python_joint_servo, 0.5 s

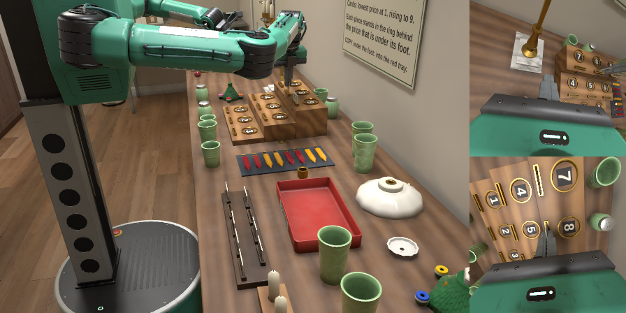R joints 80 7 -82 73 82 -85 -25, 645 83 905, 0 17 -99, 100 -1 0, 1. L joints 84 83 -95 125 -122 41 -123, 562 356 945, 66 -26 -70, -8 -96 27, 0. Torso joints 601. Base. Camera 303 -1229 1313, 9 89 -46, 99 -14 -6
right.servo_j([1.396, 0.121, -1.428, 1.266, 1.436, -1.478, -0.436])
right.gripper.move(0.001)
left.servo_j([1.459, 1.442, -1.654, 2.189, -2.123, 0.713, -2.140])
left.gripper.move(0.000)
torso.move(0.601)
base.move(0.000, 0.000, 0.000)

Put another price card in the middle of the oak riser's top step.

right.servo_j([1.394, 0.126, -1.428, 1.271, 1.435, -1.478, -0.438])
right.gripper.move(0.000)
